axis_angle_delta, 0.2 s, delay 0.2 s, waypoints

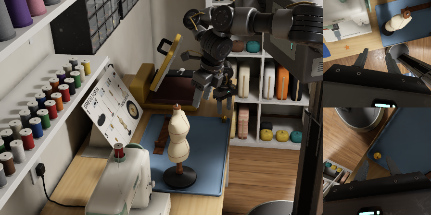R 261 -282 79, 0 0 -100, 90 44 0, 50. L 543 278 473, 17 -19 -97, -76 -65 0, 50. Base. Camera 904 1485 1167, -16 -85 -50, -98 21 -5

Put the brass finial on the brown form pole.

right position: 0.1 0.0 -2.7; rotation: 0.67 0.08 -0.73 0.1
left position: 0.0 -0.1 0.0
base: 0.0 0.0 0.0
